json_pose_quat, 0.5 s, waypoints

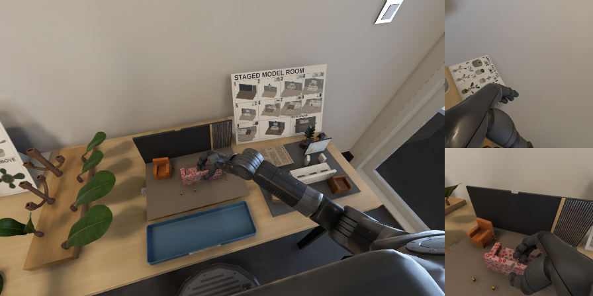R 458 -43 53, -1 57 -82, 100 2 0, 26, tips 15 27 124, 24 68 125, 6 67 126, -10 40 66, -21 39 60. L 248 485 377, 81 -57 13, -57 -82 -4, 96, tips 15 12 123, 21 -106 124, 4 -106 125, -13 -107 122, -28 -104 102. Base. Head -14 50. Camera 64 -18 665, 62 -16 -77, -25 -97 0
{"right": {"position": [0.458, -0.043, 0.053], "rotation": [0.214, -0.666, -0.683, -0.209], "gripper": 0.026, "thumb": [0.015, 0.027, 0.124], "index": [0.024, 0.068, 0.125], "middle": [0.006, 0.067, 0.126], "ring": [-0.010, 0.040, 0.066], "little": [-0.021, 0.039, 0.060]}, "left": {"position": [0.248, 0.485, 0.377], "rotation": [0.212, 0.627, -0.209, 0.720], "gripper": 0.096, "thumb": [0.015, 0.012, 0.123], "index": [0.021, -0.106, 0.124], "middle": [0.004, -0.106, 0.125], "ring": [-0.013, -0.107, 0.122], "little": [-0.028, -0.104, 0.102]}, "base": [0.000, 0.000, 0.000], "head": [-0.250, 0.879]}

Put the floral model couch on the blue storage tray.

{"right": {"gripper": 0.008, "thumb": [0.015, 0.035, 0.124], "index": [0.024, 0.058, 0.125], "middle": [0.006, 0.056, 0.125], "ring": [-0.010, 0.041, 0.066], "little": [-0.021, 0.039, 0.059]}}
